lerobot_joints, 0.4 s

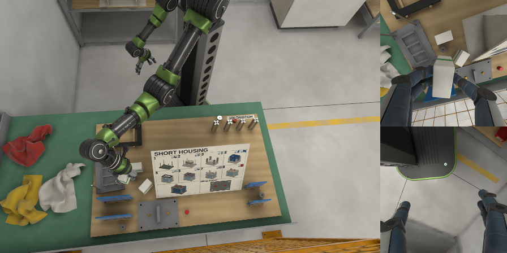R joints 1 -28 84 0 -95 0, 128 -221 677, 0 0 -100, 100 0 0, 126, tips 0 -75 146, 12 74 147, -12 74 147. L joints 13 45 59 -41 -112 -84, 666 431 1059, 2 1 -100, -54 84 0, 25, tips 0 20 144, 12 -22 146, -12 -22 146. Torso joints 731. Base. Camera 664 743 2075, -31 -27 -91, -76 64 7
{"right_j1.pos": 0.5, "right_j2.pos": -28.2, "right_j3.pos": 83.8, "right_j4.pos": -0.3, "right_j5.pos": -95.5, "right_j6.pos": -0.5, "right_grip.pos": 100, "right_thumb_x.pos": 0.0, "right_thumb_y.pos": -74.9, "right_thumb_z.pos": 145.6, "right_index_x.pos": 11.5, "right_index_y.pos": 73.7, "right_index_z.pos": 146.7, "right_middle_x.pos": -11.5, "right_middle_y.pos": 73.7, "right_middle_z.pos": 146.7, "left_j1.pos": 13.4, "left_j2.pos": 45.4, "left_j3.pos": 58.8, "left_j4.pos": -41.5, "left_j5.pos": -111.9, "left_j6.pos": -83.9, "left_grip.pos": 20, "left_thumb_x.pos": 0.0, "left_thumb_y.pos": 20.4, "left_thumb_z.pos": 144.1, "left_index_x.pos": 11.5, "left_index_y.pos": -22.1, "left_index_z.pos": 146.2, "left_middle_x.pos": -11.5, "left_middle_y.pos": -22.1, "left_middle_z.pos": 146.4, "t1.pos": 730.9, "forward.pos": 0.0, "left.pos": 0.0, "turn_left.pos": 0.0}

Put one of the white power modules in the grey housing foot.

{"right_j1.pos": 0.5, "right_j2.pos": -28.2, "right_j3.pos": 83.8, "right_j4.pos": -0.3, "right_j5.pos": -95.5, "right_j6.pos": -0.5, "right_grip.pos": 100, "right_thumb_x.pos": 0.0, "right_thumb_y.pos": -74.8, "right_thumb_z.pos": 145.6, "right_index_x.pos": 11.5, "right_index_y.pos": 73.6, "right_index_z.pos": 146.8, "right_middle_x.pos": -11.5, "right_middle_y.pos": 73.6, "right_middle_z.pos": 146.8, "left_j1.pos": 5.4, "left_j2.pos": 40.3, "left_j3.pos": 71.7, "left_j4.pos": -41.0, "left_j5.pos": -102.5, "left_j6.pos": -109.0, "left_grip.pos": 8, "left_thumb_x.pos": 0.0, "left_thumb_y.pos": -6.7, "left_thumb_z.pos": 131.1, "left_index_x.pos": 11.5, "left_index_y.pos": 3.8, "left_index_z.pos": 136.2, "left_middle_x.pos": -11.5, "left_middle_y.pos": 3.9, "left_middle_z.pos": 135.5, "t1.pos": 730.9, "forward.pos": 0.0, "left.pos": 0.0, "turn_left.pos": 0.0}
